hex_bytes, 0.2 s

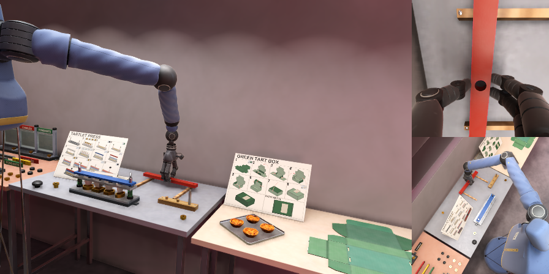R -180 571 1754, 0 100 0, -43 0 -90, 32, tips 0 -27 176, 15 27 178, -15 27 178. Base. Camera 1419, 1 17 99, 100 -7 0

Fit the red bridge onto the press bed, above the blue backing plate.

82694B6DD800800800E308008008008008008008008008008007FF7FD
